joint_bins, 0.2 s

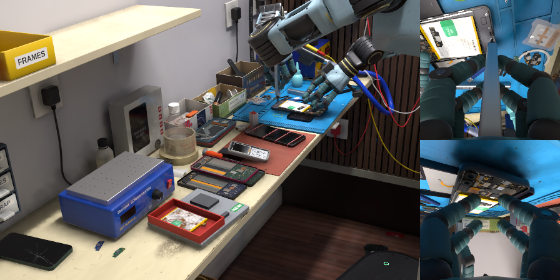R joints 18 44 -70 123 3 -50 -49, 378 -22 44, 54 47 -70, -66 75 -1, 20, tips 18 -18 131, 19 18 131, -19 18 131, -19 -18 131. L joints 57 8 -68 71 -119 84 57, 495 -29 81, -2 -20 -98, 100 4 -3, 7, tips 18 13 131, 19 -10 131, -19 -4 129, -19 6 130. Torso joints 691. Base. Camera -528 1255 645, 66 -62 -42, -70 -71 -5

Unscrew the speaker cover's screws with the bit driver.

128 128 128 128 128 128 128 58 128 128 128 128 128 128 128 128 128 128 128 128 121 128 132 138 103 129 219 0 128 128 128 128 128 128 128 128 128 128 128 128 128 128 128 128
